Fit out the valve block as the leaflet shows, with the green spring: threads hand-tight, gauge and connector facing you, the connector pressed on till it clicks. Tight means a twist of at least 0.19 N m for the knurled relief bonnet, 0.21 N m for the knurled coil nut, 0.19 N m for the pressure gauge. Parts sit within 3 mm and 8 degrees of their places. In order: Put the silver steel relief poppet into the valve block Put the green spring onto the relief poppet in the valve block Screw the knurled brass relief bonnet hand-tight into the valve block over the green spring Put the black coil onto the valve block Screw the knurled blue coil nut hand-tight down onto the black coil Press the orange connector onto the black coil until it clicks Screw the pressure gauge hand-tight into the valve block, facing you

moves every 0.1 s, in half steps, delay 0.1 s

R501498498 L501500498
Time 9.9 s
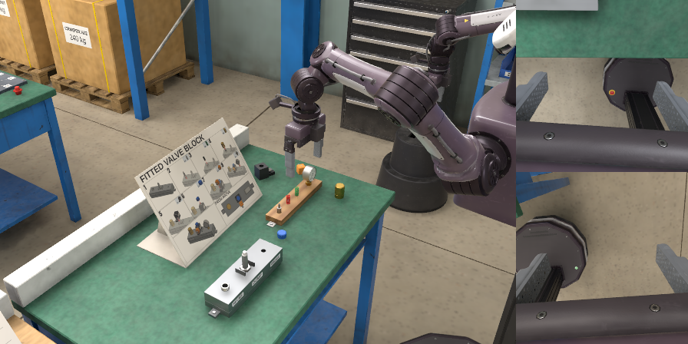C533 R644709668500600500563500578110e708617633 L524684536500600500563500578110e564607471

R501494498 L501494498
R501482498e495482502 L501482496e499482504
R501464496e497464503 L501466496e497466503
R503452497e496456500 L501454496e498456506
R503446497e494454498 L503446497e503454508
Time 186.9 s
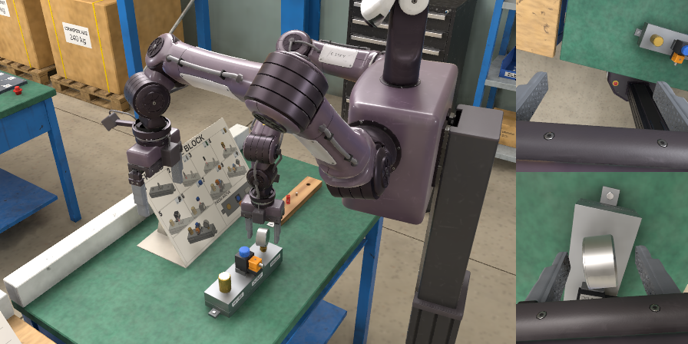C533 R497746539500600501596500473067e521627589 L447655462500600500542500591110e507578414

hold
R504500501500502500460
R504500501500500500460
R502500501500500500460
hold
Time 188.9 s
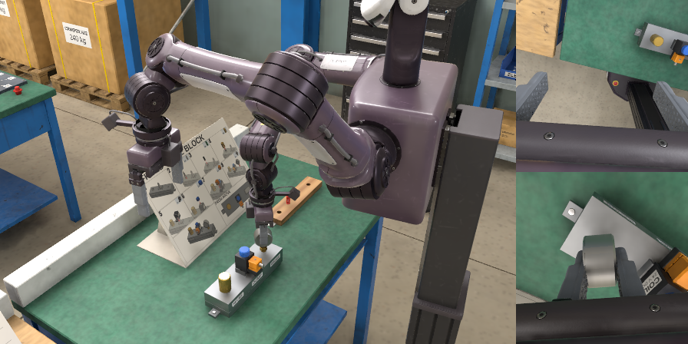C533 R497746538500600500489500401026e526641596 L448655462500600500542500591110e507578414

R504498501500600500500
R504498501500602500500
R504498501500602500500
R504498501502602501500e507524503
R504498501502602501500
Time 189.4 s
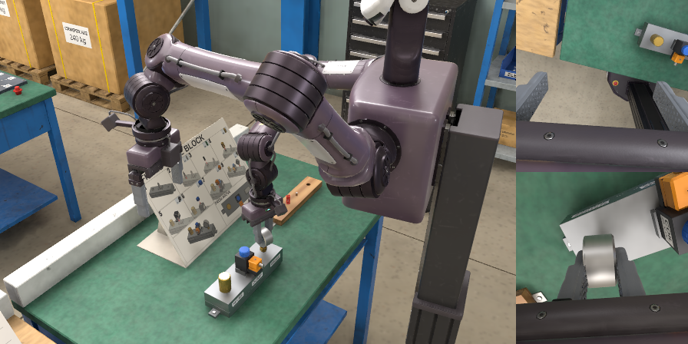C533 R497746538500600500416500446026e529648598 L447655462500600500542500591110e507578414

R504498501500602500500e499502497
R504500501500602500500e497496497
R504500501500600500500e495494496
R504498501500600500500
R504498501500602500500e499502497
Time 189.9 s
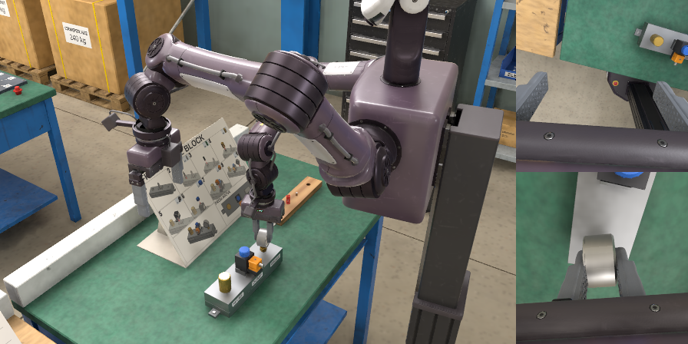C533 R497746538500600500412500548026e530650599 L447655462500600500542500591110e507578414

R504498501500602500500e497498497
R504498501500602500500e499502497
R504498501500602500500e499502497
R504498501500602500500
R504500501500600500500e506520500
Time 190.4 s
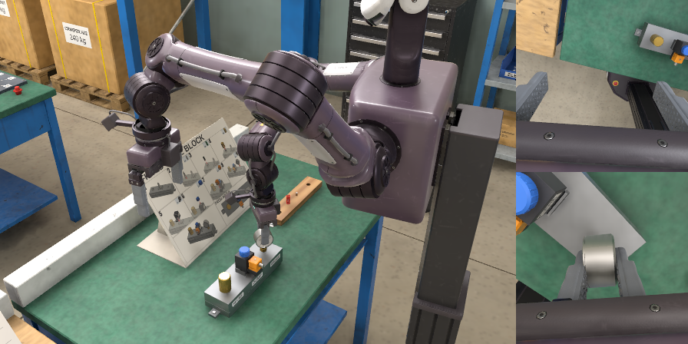C533 R497746538500600500492500600026e530651599 L447655462500600500542500591110e507578414

R504498501500578500500
R504498501500538500500
hold
hold
R504498501500498500540
R504498501500498500540
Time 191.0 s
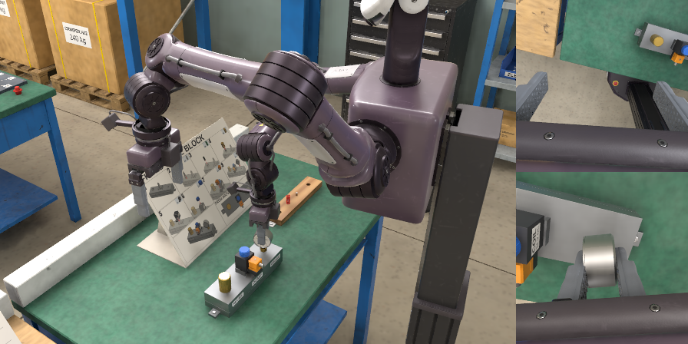C533 R497746538500600500527500596026e531654599 L447655462500600500542500591110e507578414

R504498501500500500540
R504498501500500500540
R502498501500500500533
hold
hold
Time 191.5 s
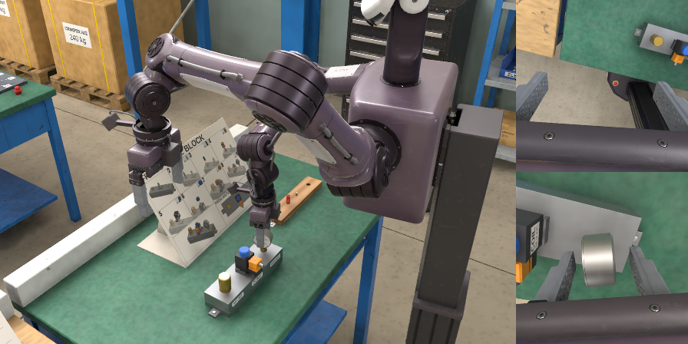C533 R497746539500600500527500596066e531654599 L448655462500600500542500591110e507578414

R502500501
R502500501500492500500
R504500501500456500500
R504498501500418500500e490474498
R503498499500402500500
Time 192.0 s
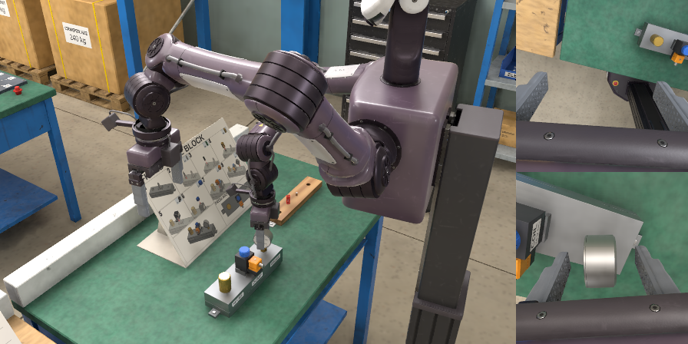C533 R497746539500600500504500600067e530651599 L448655462500600500542500591110e507578414

R502498501500400500500
R502498501498398499500
R502498501498398499500e490472494
R504498501500398500500
R504498500500398500500e487470489
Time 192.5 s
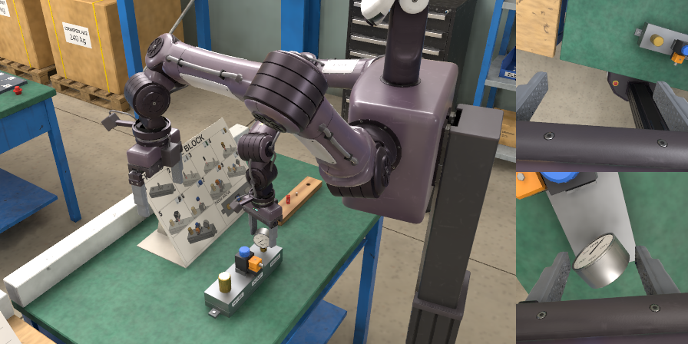C533 R497746539500600500419500559067e527644597 L447655462500600500542500591110e507578414

R503500499499400502500
R502498501499400502500e489468489
R502498501500398500500
R502498501500398500500
R503498503500400500500e489468485
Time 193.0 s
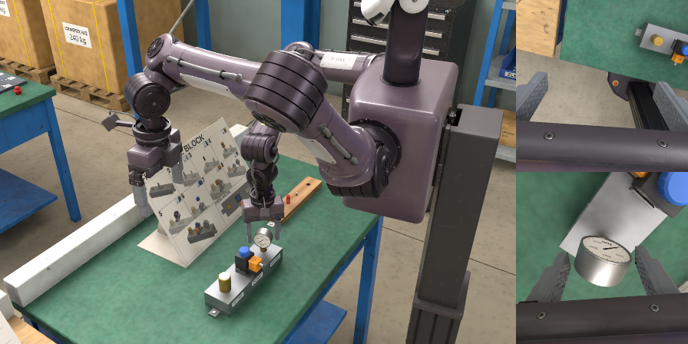C533 R497746538500600500403500474067e524637594 L448655462500600500542500591110e507578414

R504500501500400500500
R502500501500398500500
R502498501500398500500e495484491
R504498501500400500500e500500500
R504500501498400499500e501500503
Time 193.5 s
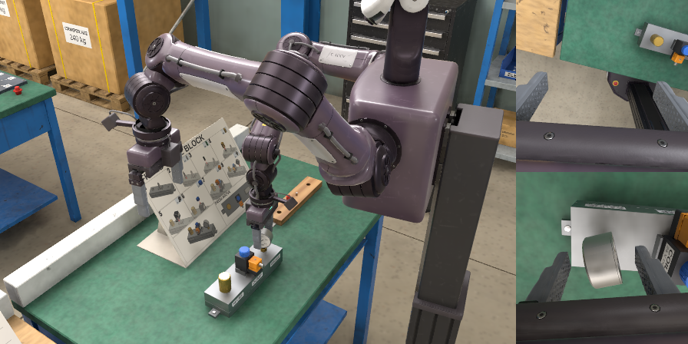C533 R497746539500600501477501403067e522630590 L447655462500600500541500591110e507578414

R502498501498398499500e501502503
R500496500499398502500e499498497
R504500500500398500500e498500495
R504498501500400500500e500504500
R502498501500400500500e499500497
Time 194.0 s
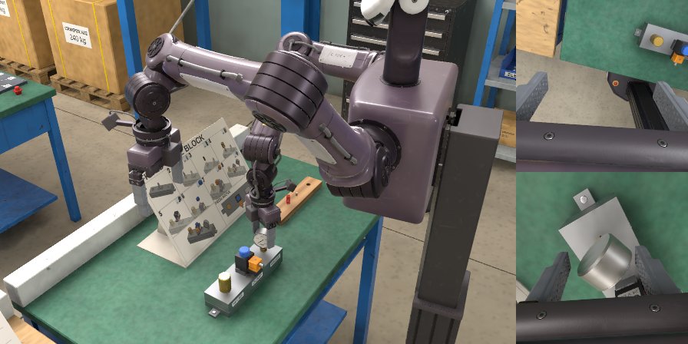C533 R497746538500600500568500427067e522630590 L447655462500600500542500591110e507578414

R502500501500406500500e499504497
R504500501500442500500
Re502508505
R502498501500498500500
R502500501500500500479
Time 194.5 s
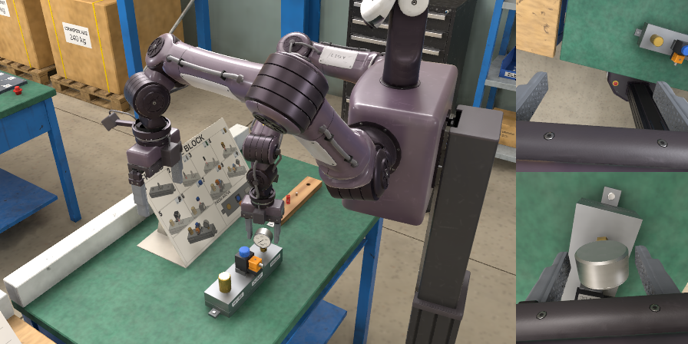C533 R497746539500600501596500473067e522630590 L447655462500600500542500591110e507579415

R504500501
hold
hold
hold
hold
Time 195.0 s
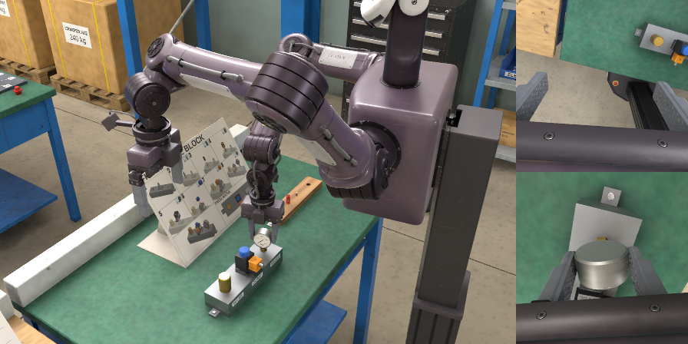C533 R497746539500600501596500473052e522630590 L447655462500600500542500591110e507579415

R502498501500508500500
R502498501500544500494
R502498501499582502500
R502498501499598502500
R502498501500600500500
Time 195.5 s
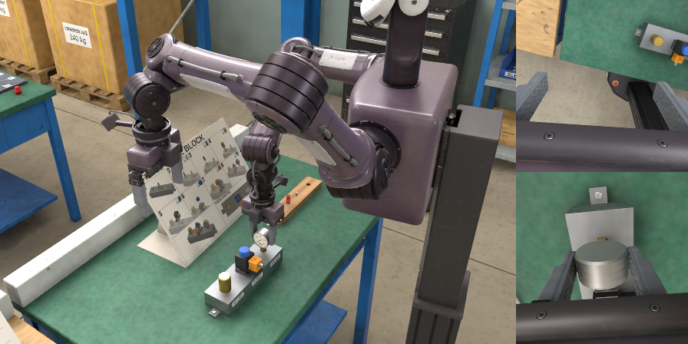C533 R497746539500600500570500428051e524636593 L447655462500600500542500591110e507579415

R502498501500602500500
R502498501499602502500e509524510
R502498501499600502500
R502498501500602500500
R502498501500602500500
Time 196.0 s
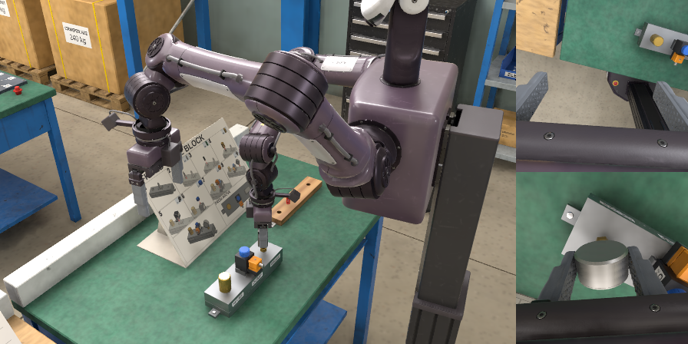C533 R497746538500600500479500402051e527644597 L448655462500600500542500591110e507578414

R502498501500600500500
R501498503502602501500
R501498503502602501500
R501498503500602500500e501504498
R501498503500600500500e498494499
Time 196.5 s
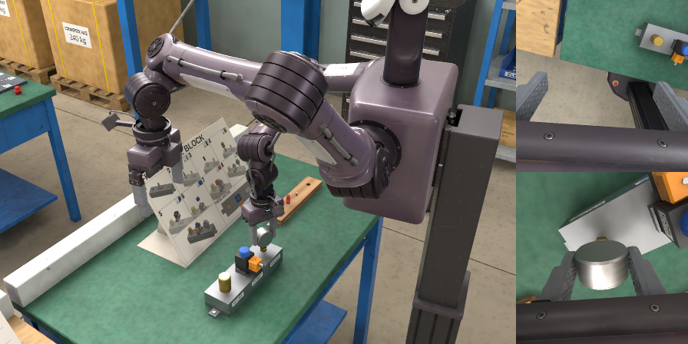C533 R497746538500600500411500454051e530651599 L448655462500600500542500591110e507578414

R503498503500600500500e497496497
R503498503500602500500e499500497
R503498503500602500500e497498497
R503498503500602500500e497498497
R503498503500600500500e501506498
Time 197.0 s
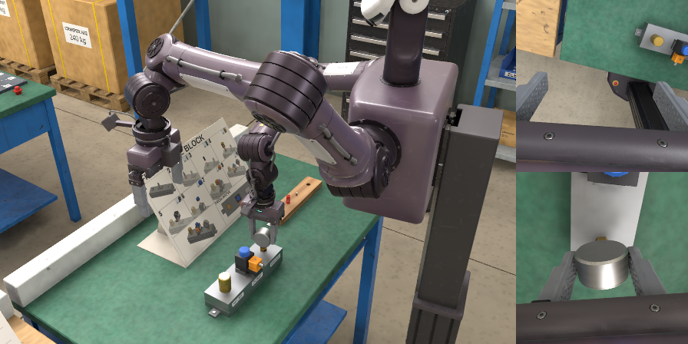C533 R497747538500600499418500557051e530650599 L448655462500600500542500591110e507578414

R504498501501600498500e497498497
R504498501501602498500
R504498501500602500500e497498497
R504498501500602500500
R504498501500594500500e503512499
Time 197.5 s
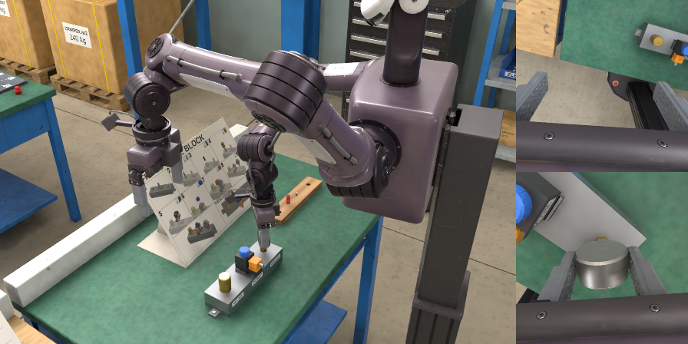C533 R496747538500600500502500600051e530651599 L447655462500600500542500591110e507578414

R504498501500558500500
hold
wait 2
R504498501500500500516
hold
hold
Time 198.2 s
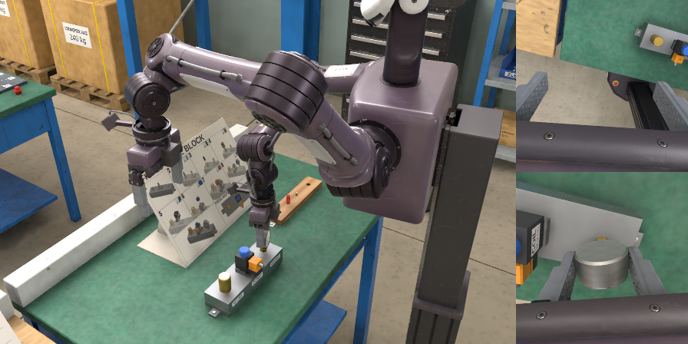C533 R496747538500600500527500596051e530652599 L447655462500600500542500591110e507578414

hold
hold
hold
R502500501500476500500
R502500501500434500500
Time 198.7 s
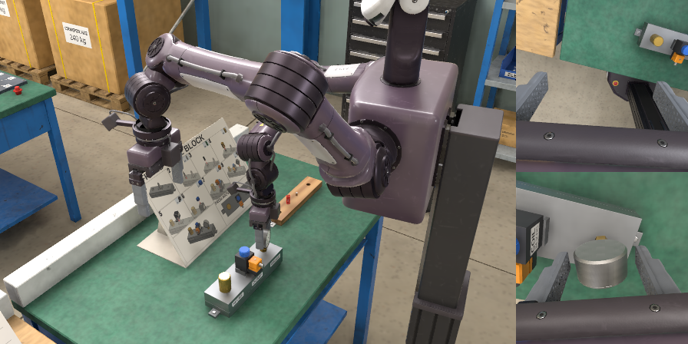C533 R497747539500600500524500597067e531652599 L448655462500600500542500591110e507578414

R502498501500408500500
R503498499500400500500e486468492
R504498500500398500500
R502498501500398500500
R502500501500400500500
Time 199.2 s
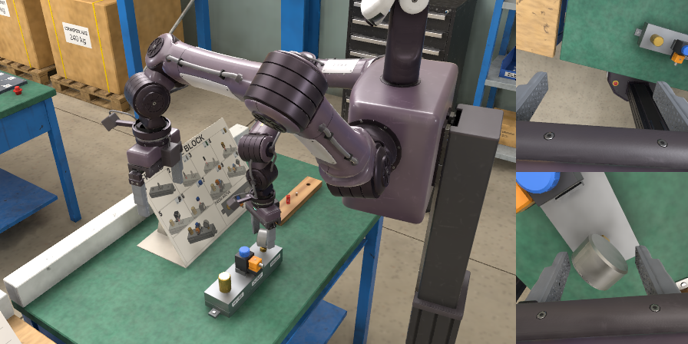C533 R497747539500600500440500580067e528646597 L447655462500600500542500591110e507578414

R504498501500400500500e487468489
R504498501498398499500
R502498501498398499500
R503500499499398502500e489472485
R502498501499400502500
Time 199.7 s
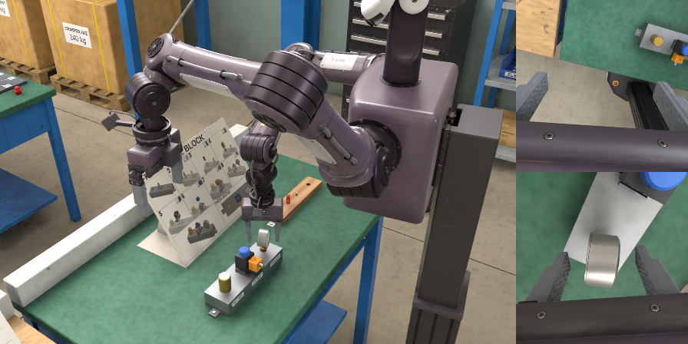C533 R497747538500600500401500484067e524636594 L447655462500600500542500591110e507578414

R504498501500400500500e488464482
R504498501500398500500
R502498501500398500500e495484491
R502500501500400500500
R504500501500400500500e499502497
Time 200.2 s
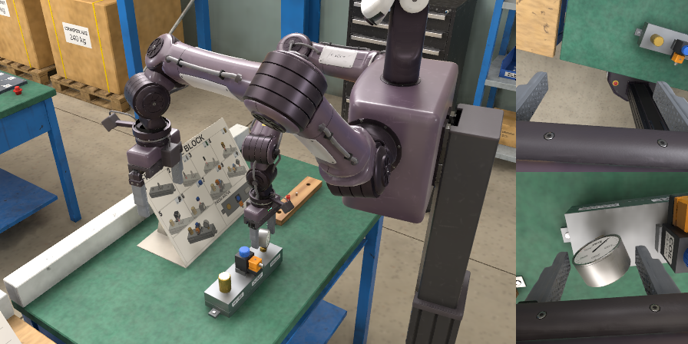C533 R497747538500600500449500414067e522630590 L448655462500600500542500591110e507578414

R502498501500398500500e500504500
R504498501498398499500e500500500
R502498501498400499500e500502500
R502500501500400500500e499504497
R502498501499398502500e500502500
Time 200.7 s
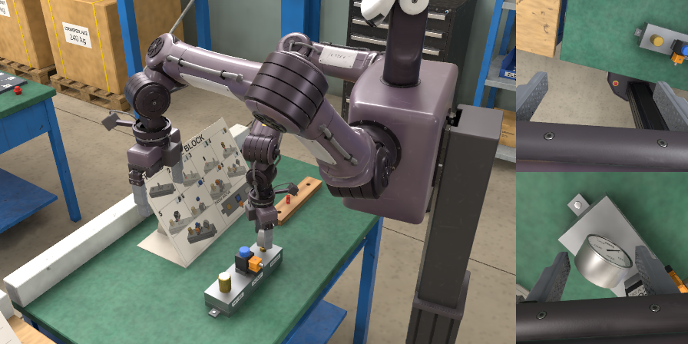C533 R497747539501600500552500414067e522630590 L448655462500600500542500591110e507579414

R502498501499398502500e500502500
R504500501500400500500e498500495
R504500501500422500500
R502496501498462499500
R502498501
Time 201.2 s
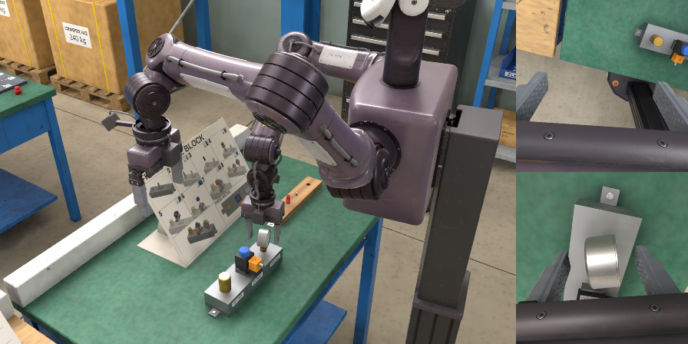C533 R497746539500600500596500473067e522628589 L447655462500600500542500591110e507579415

hold
R504500501500502500460
R504498501500502500460
R502498501500500500460
hold
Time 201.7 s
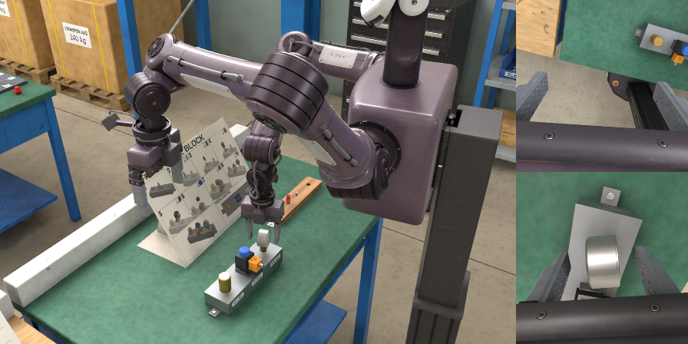C533 R497747539500600500596500473052e522629589 L448655462500600500542500591110e507579415

R503500499500500500468
hold
R504498501
hold
hold
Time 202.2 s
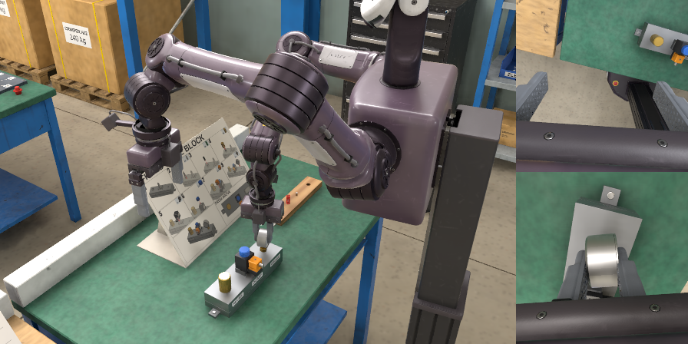C533 R497747538501600500596499473026e522629589 L447655462500600500542500591110e507579415

hold
R504498501500524500500
R504498501500566500500
R504498501500592500500
R504498501500600500500
R504498501500602500500
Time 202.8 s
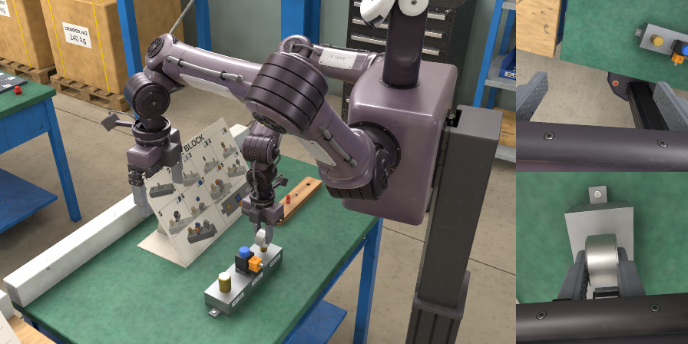C533 R497747538500600500570500428026e524635593 L447655462500600500542500591110e507579414

R504498501500602500500
R504498501500602500500
R504498501500602500500
R504498501500600500500
R504498501500600500500e507524503
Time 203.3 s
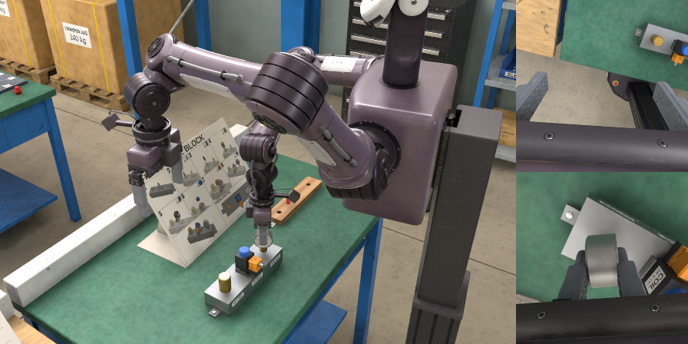C533 R497747538500600500479500402026e527644597 L447655462500600500542500591110e507579414

R504498501500602500500
R504498501500602500500
R504498501500602500500
R504498501500602500500e504516500
R504498501500600500500e498502495
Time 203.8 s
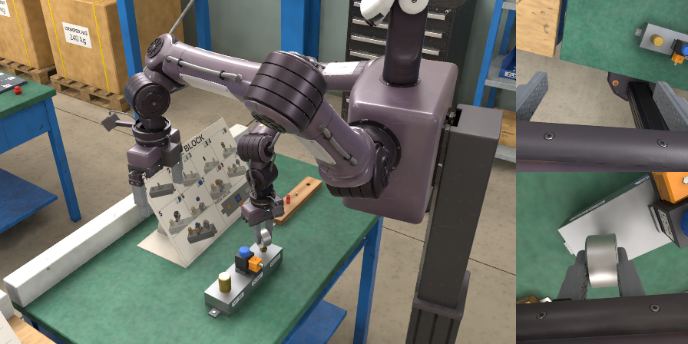C533 R497747538500600500411500454026e530650599 L447655462500600500542500591110e507578414

R504498501500600500500e499502497
R504498501500602500500e497498497
R504498501500602500500e497498497
R504498501500602500500e497498497
R504498501500602500500e499504497
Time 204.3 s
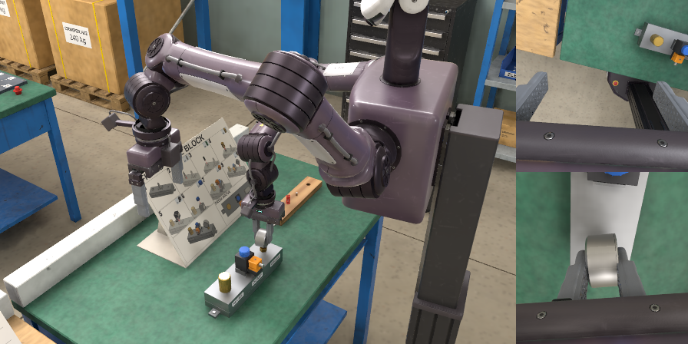C533 R497747538500600500418500557026e530650599 L447655462500600500542500591110e507578414

R504498501500600500500e497498497
R504498501500600500500e498502495
R502498501500602500500
R502498501500602500500e506520500
R504498501500578500500
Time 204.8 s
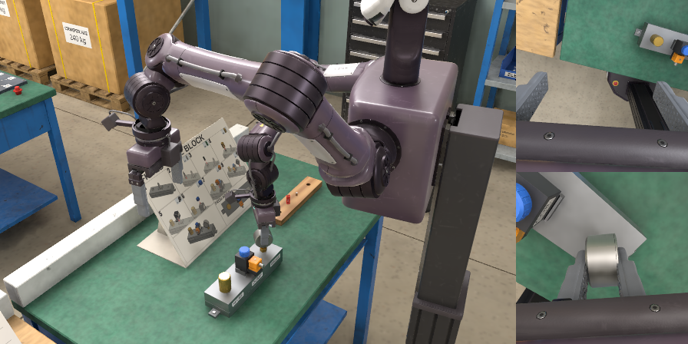C533 R497747538500600500501500600026e531653599 L447655462500600500542500591110e507578414

R504498501500538500500
hold
hold
R504498501500500500540
R504498501500500500540
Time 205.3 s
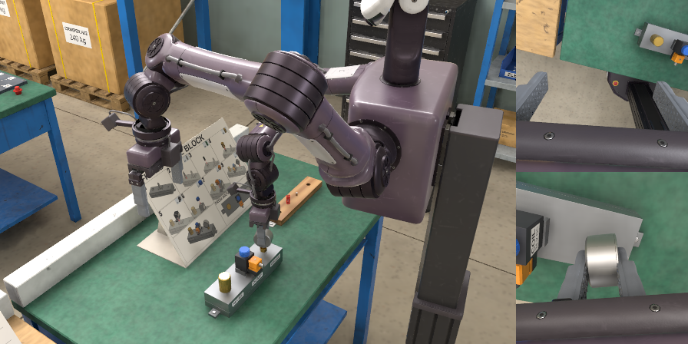C533 R497747538500600500527500596026e531654599 L447655462500600500542500591110e507578414

R502498501500498500540
R502498501500498500535
R502500501500500500500
hold
R502498501500494500500
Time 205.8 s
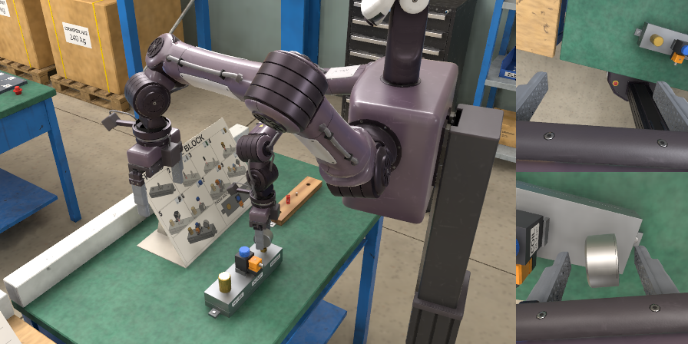C533 R497747539500600500527500596067e531654599 L448655462500600500542500591110e507578414

R504498501500456500500
R504498501500418500500
R502498501500402500500e489474496
R503498499498398499500
R503498499498398499500
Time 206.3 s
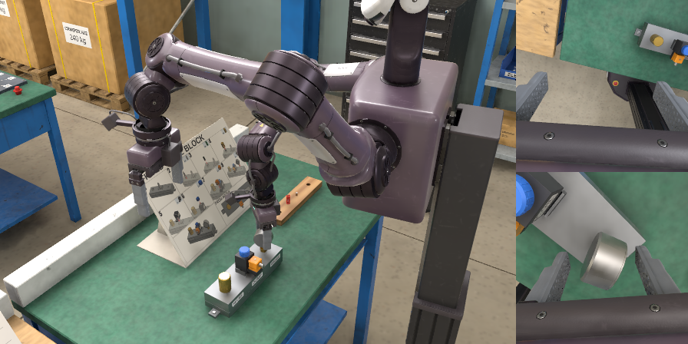C533 R497747539500600500456500590067e529649598 L448655462500600500542500591110e507578414

R502500501500400500500e486468492
R502500501499400502500
R502498501499398502500
R504498500500398500500
R504498501500400500500e485468483
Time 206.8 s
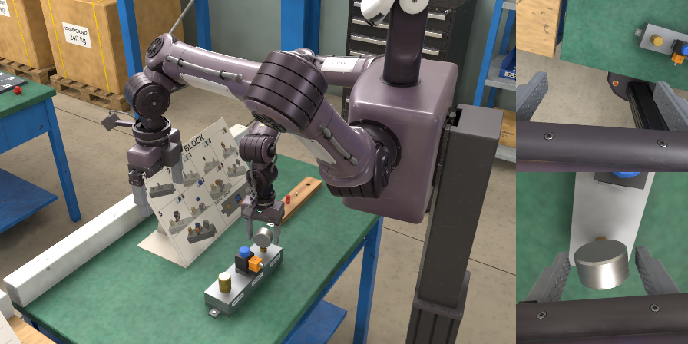C533 R497747538500600500401500514067e526642596 L448655462500600500542500591110e507578414

R502498501500398500500
R502498501500398500500
R504498501500400500500
R504498501500400500500e487466478
R501498503500398500500
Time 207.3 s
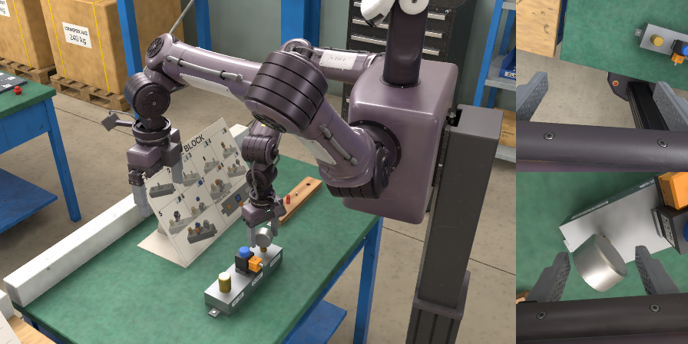C533 R497747539500600500433501426067e523632591 L447655462500600500542500591110e507578414

R502498501498406499500e496486494
R502498501498442499500
Re501506503
R504502501499498502500
R504498501499500502460
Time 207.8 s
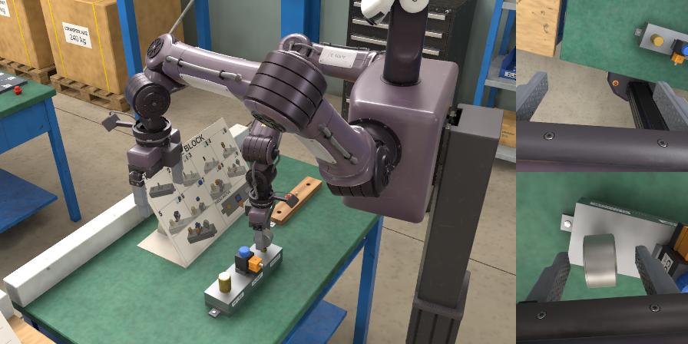C533 R497747539500600500473500404067e522631591 L448655462500600500542500591110e507578414

R502498501500500500460
R502498501500502500460
hold
R504498501500500500460
R504500501500500500473
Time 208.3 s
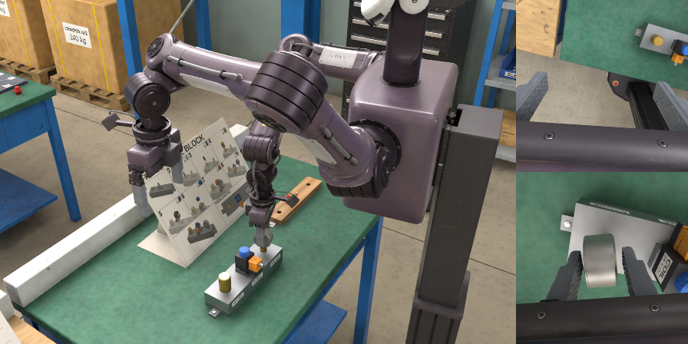C533 R497747539500600500473500404027e522631591 L447655462500600500542500591110e507578414

hold
hold
R504500501500506500500
R502500501500536500500
R502500501502570501500
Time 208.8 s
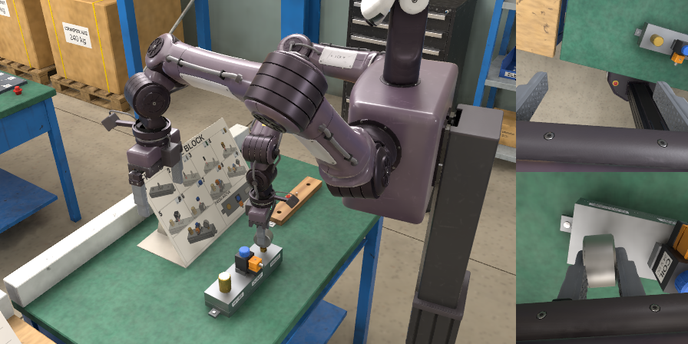C533 R497747538500600500462500408026e523632592 L447655462500600500542500591110e507578414

R504500501502584501500
R504500501500586500500
R504500501500586500500e506524507
R504500501502586501500
R504500501502586501500
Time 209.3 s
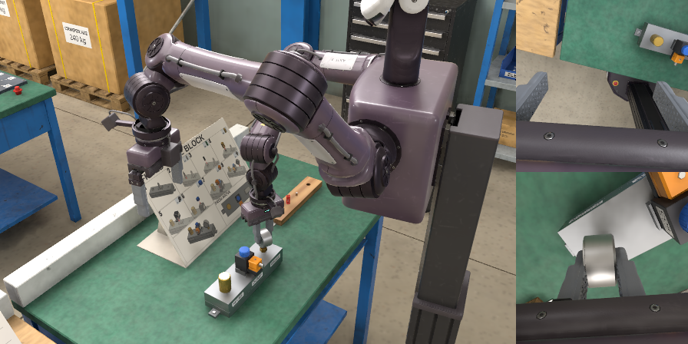C533 R497747538500600500409500458026e525638595 L447655462500600500542500591110e507578414

R504500501500586500500
R504500501500586500500
R504500501500584500500
R504500501500564500500e503516499
R504500501500542500500
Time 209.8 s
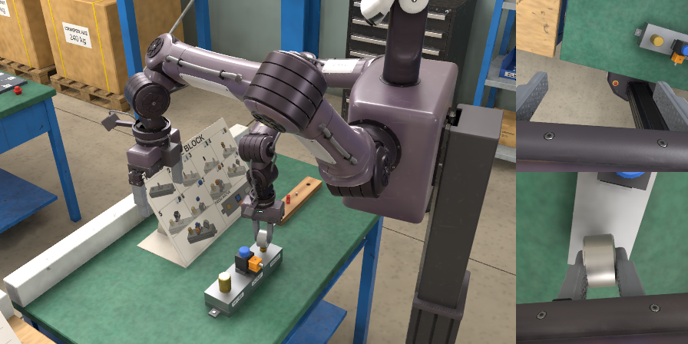C533 R497747538500600500408500539026e528646598 L448655462500600500542500591110e507578414

R504500501500534500500
R504500501501530498500
R504500501501520498500
hold
hold
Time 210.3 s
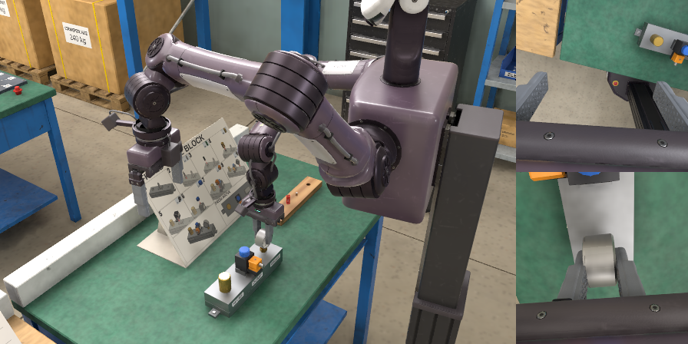C533 R497747538500600500418500557026e529648598 L447655462500600500542500591110e507578414

R504500501500504500515
hold
hold
hold
hold
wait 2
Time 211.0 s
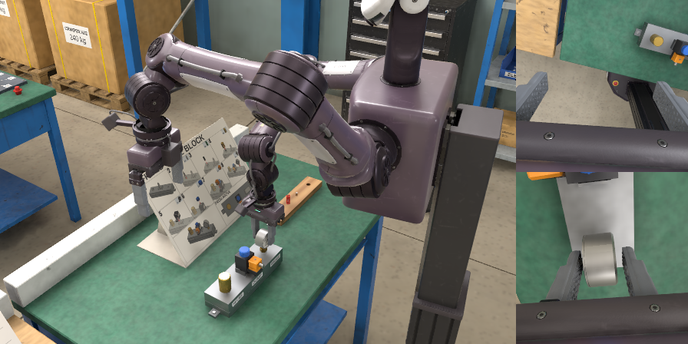C533 R497747539500600500419500558041e529648598 L448655462500600500542500591110e507578414

hold
R502474501
R503446503e498466506
R507426509e499436513
R516420519e504418517
R532430539e525424534 Le495500507
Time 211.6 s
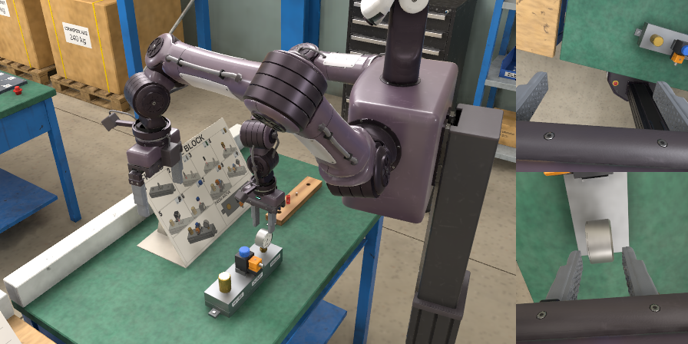C533 R498735540500600500419500558041e529640600 L447655462500600500542500591110e507578414

R548448558e548450551
R556464570e566472563
R557474572e573482561
R551480566e570486551
R544482556
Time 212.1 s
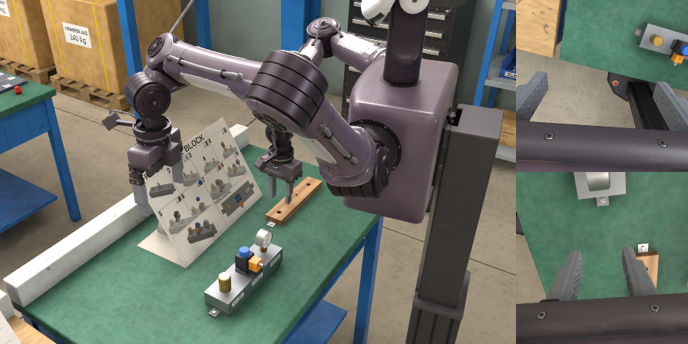C533 R512722558499600499419500558041e547626617 L448655462500600500542500591110e507578414

R535486542
R524490527
R512496513
hold
hold
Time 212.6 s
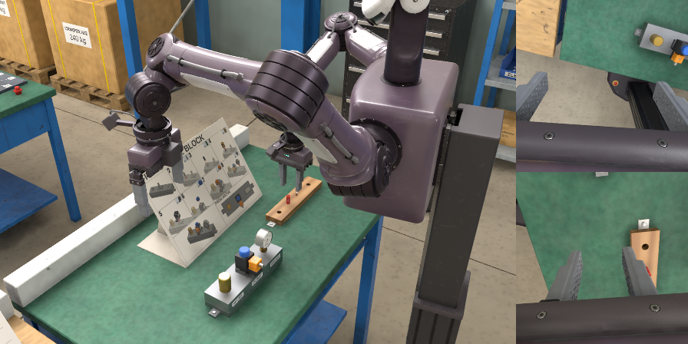C533 R517720565500600500419500558041e556625622 L448655462500600500542500591110e507578414

hold
hold
hold
hold
hold
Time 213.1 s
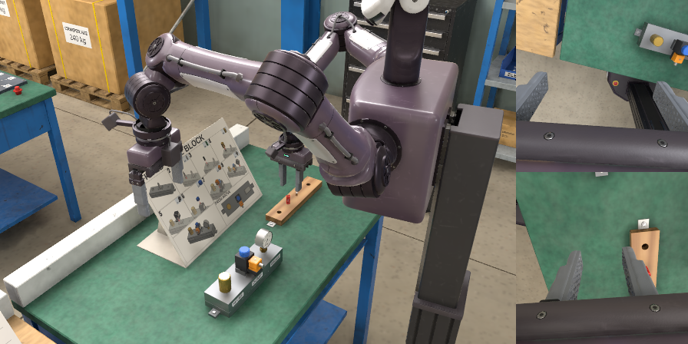C533 R517720565500600500419500558041e556625622 L448655462500600500542500591110e507578414

hold
hold
hold
hold
hold
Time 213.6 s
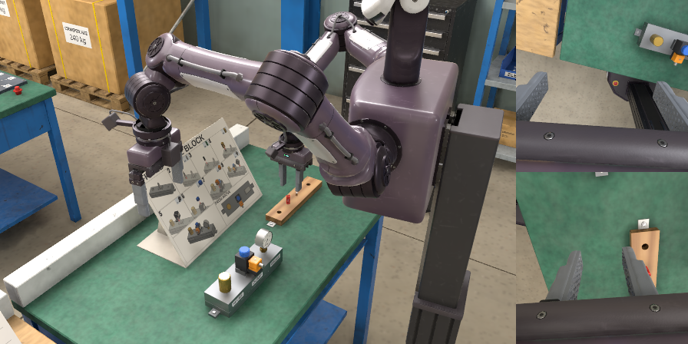C533 R517720565500600500419500558041e556625622 L448655462500600500542500591110e507578414

done
